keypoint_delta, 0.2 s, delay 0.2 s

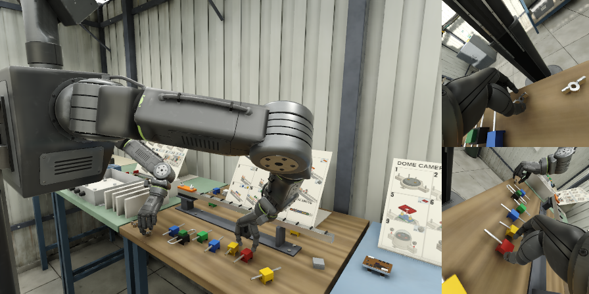R 73 409 686, 0 100 0, -75 0 66, 20, tips 13 17 105, 13 62 105, 6 36 62, -8 34 55, -18 33 50. L -256 431 824, 0 100 0, 37 0 93, 14, tips 13 -21 104, 13 -58 105, 5 -36 62, -8 -34 56, -18 -33 50. Base. Camera 454, 0 17 99, 100 1 0

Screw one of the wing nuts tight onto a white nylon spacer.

R500500500504500497497500503t500500500i500500500m500500500r500500499l500500500 L499510500499500493504500506t500494500i500506500m500500500r500499500l500500500 B500500500
